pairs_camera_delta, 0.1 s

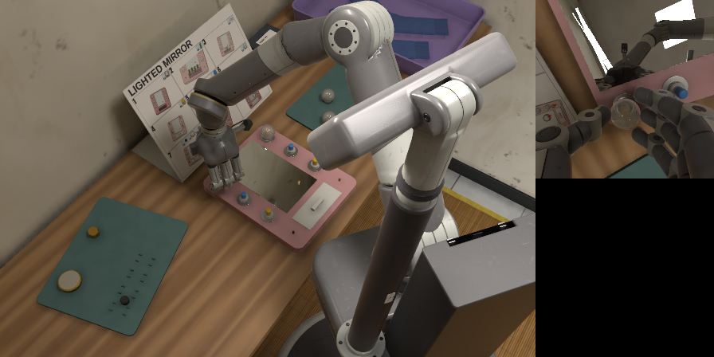R -126 -13 1486, 0 59 81, 48 71 -51, 36, tips 0 -30 175, 30 20 177, 0 30 179, -30 21 177. Base. Camera 1270, 0 -58 -81

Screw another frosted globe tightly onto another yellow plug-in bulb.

position x=+0 y=+1 z=+2 rotation rx=+0.0 ry=+3.2 rz=+4.5 grip=-15 thumb thumb_x=+0 thumb_y=+7 thumb_z=-2 index index_x=+0 index_y=+0 index_z=+0 middle middle_x=+0 middle_y=-10 middle_z=-2 ring ring_x=+0 ring_y=+0 ring_z=+0
